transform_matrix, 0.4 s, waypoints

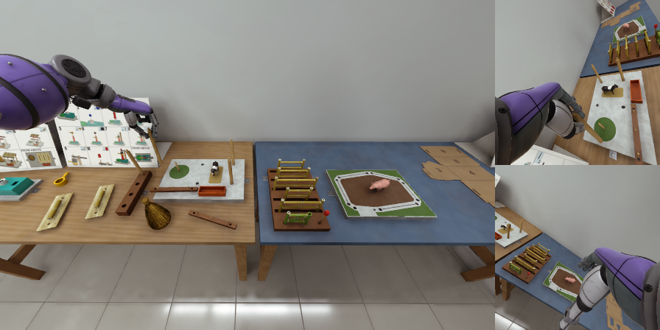R 274 -400 471, 0 0 -100, 100 0 0, 96, tips 15 -12 123, 21 106 124, 4 106 125, -13 107 122. L 626 334 230, -1 0 -100, -64 77 1, 1, tips 14 -37 124, 24 -58 126, 6 -48 124, -10 -40 58. Base. Head 0 45. Camera 155 0 549, 71 0 -70, 0 -100 0
right matrix: 0.000 1.000 0.002 0.274 1.000 0.000 0.002 -0.400 0.002 0.002 -1.000 0.471; gripper: 0.096; thumb: 0.015 -0.012 0.123; index: 0.021 0.106 0.124; middle: 0.004 0.106 0.125; ring: -0.013 0.107 0.122
left matrix: -0.770 -0.638 -0.010 0.626 -0.638 0.770 0.004 0.334 0.005 0.009 -1.000 0.230; gripper: 0.001; thumb: 0.014 -0.037 0.124; index: 0.024 -0.058 0.126; middle: 0.006 -0.048 0.124; ring: -0.010 -0.040 0.058
base: 0.000 0.000 0.000
head: 0.001 0.780

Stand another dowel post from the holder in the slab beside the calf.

right matrix: 0.000 1.000 0.002 0.274 1.000 0.000 0.003 -0.400 0.003 0.002 -1.000 0.471
left matrix: -0.764 -0.645 -0.001 0.668 -0.645 0.764 0.005 0.248 -0.003 0.005 -1.000 0.248; gripper: 0.000; thumb: 0.016 -0.042 0.122; index: 0.022 -0.048 0.122; middle: 0.007 -0.050 0.125; ring: -0.010 -0.041 0.057
